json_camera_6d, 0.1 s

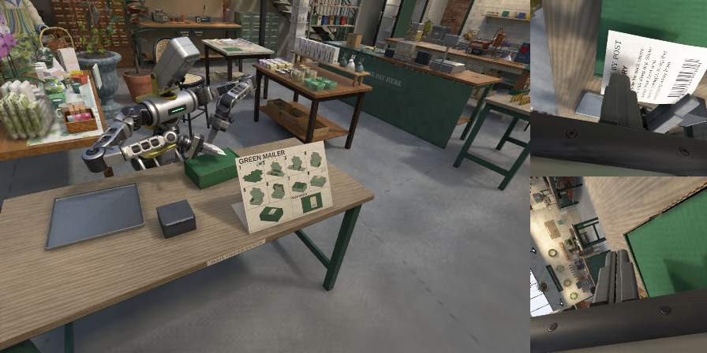R -233 -110 1289, 85 27 44, -47 78 42, 0. L -269 -174 1354, -45 87 22, 62 47 -62, 0. Base. Camera 806, 7 -82 -56
{"right": {"position": [-0.233, -0.110, 1.289], "rotation": [0.231, 0.564, -0.793, -0.467, 0.779, 0.418], "gripper": 0.000}, "left": {"position": [-0.269, -0.174, 1.354], "rotation": [0.645, 0.144, 0.751, 0.620, 0.475, -0.624], "gripper": 0.000}, "base": [0.000, 0.000, 0.000]}

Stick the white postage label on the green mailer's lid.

{"right": {"position": [-0.236, -0.084, 1.303], "rotation": [0.222, 0.563, -0.796, -0.475, 0.775, 0.416], "gripper": 0.000}, "left": {"position": [-0.271, -0.147, 1.371], "rotation": [0.648, 0.148, 0.747, 0.614, 0.479, -0.627], "gripper": 0.000}, "base": [0.000, 0.000, 0.000]}
